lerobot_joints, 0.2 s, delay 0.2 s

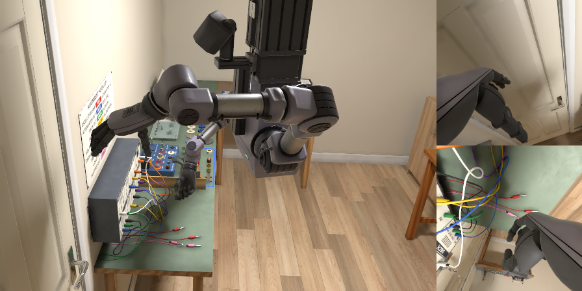R joints -46 62 118 109 -30 110, 277 -295 1017, 57 82 -1, -17 10 -98, 6, tips 16 31 108, 22 62 110, 5 44 75, -11 40 66, -27 38 60. L joints 0 138 86 -22 50 164, 503 367 1620, 13 -18 -98, -98 15 -16, 96, tips 15 12 123, 26 -105 124, 5 -106 125, -16 -106 122, -40 -102 103. Torso joints 655. Base. Camera 514 1278 2103, -23 -86 -47, -97 24 4
{"right_j1.pos": -46.2, "right_j2.pos": 61.6, "right_j3.pos": 118.3, "right_j4.pos": 108.8, "right_j5.pos": -30.3, "right_j6.pos": 109.7, "right_grip.pos": 7, "right_thumb_x.pos": 15.6, "right_thumb_y.pos": 31.4, "right_thumb_z.pos": 108.5, "right_index_x.pos": 22.2, "right_index_y.pos": 61.6, "right_index_z.pos": 109.8, "right_middle_x.pos": 5.0, "right_middle_y.pos": 43.6, "right_middle_z.pos": 74.7, "right_ring_x.pos": -11.3, "right_ring_y.pos": 39.9, "right_ring_z.pos": 66.3, "right_little_x.pos": -27.1, "right_little_y.pos": 37.9, "right_little_z.pos": 59.7, "left_j1.pos": 0.0, "left_j2.pos": 137.6, "left_j3.pos": 85.8, "left_j4.pos": -22.2, "left_j5.pos": 50.0, "left_j6.pos": 163.8, "left_grip.pos": 100, "left_thumb_x.pos": 15.0, "left_thumb_y.pos": 12.0, "left_thumb_z.pos": 123.1, "left_index_x.pos": 25.9, "left_index_y.pos": -105.4, "left_index_z.pos": 124.4, "left_middle_x.pos": 5.0, "left_middle_y.pos": -106.2, "left_middle_z.pos": 125.3, "left_ring_x.pos": -16.1, "left_ring_y.pos": -106.4, "left_ring_z.pos": 121.7, "left_little_x.pos": -39.7, "left_little_y.pos": -102.0, "left_little_z.pos": 103.2, "t1.pos": 654.6, "forward.pos": 0.0, "left.pos": 0.0, "turn_left.pos": 0.0}

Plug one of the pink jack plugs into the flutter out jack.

{"right_j1.pos": -39.4, "right_j2.pos": 48.0, "right_j3.pos": 115.1, "right_j4.pos": 90.1, "right_j5.pos": -43.9, "right_j6.pos": 77.2, "right_grip.pos": 6, "right_thumb_x.pos": 15.4, "right_thumb_y.pos": 31.0, "right_thumb_z.pos": 108.4, "right_index_x.pos": 22.1, "right_index_y.pos": 61.8, "right_index_z.pos": 109.8, "right_middle_x.pos": 5.0, "right_middle_y.pos": 43.5, "right_middle_z.pos": 75.2, "right_ring_x.pos": -11.6, "right_ring_y.pos": 39.9, "right_ring_z.pos": 65.6, "right_little_x.pos": -27.4, "right_little_y.pos": 38.3, "right_little_z.pos": 58.9, "left_j1.pos": 0.0, "left_j2.pos": 137.6, "left_j3.pos": 85.8, "left_j4.pos": -22.2, "left_j5.pos": 50.0, "left_j6.pos": 163.8, "left_grip.pos": 100, "left_thumb_x.pos": 15.0, "left_thumb_y.pos": 11.9, "left_thumb_z.pos": 123.1, "left_index_x.pos": 25.9, "left_index_y.pos": -105.4, "left_index_z.pos": 124.4, "left_middle_x.pos": 5.0, "left_middle_y.pos": -106.2, "left_middle_z.pos": 125.3, "left_ring_x.pos": -16.1, "left_ring_y.pos": -106.4, "left_ring_z.pos": 121.7, "left_little_x.pos": -39.7, "left_little_y.pos": -102.0, "left_little_z.pos": 103.2, "t1.pos": 654.6, "forward.pos": 0.0, "left.pos": 0.0, "turn_left.pos": 0.0}
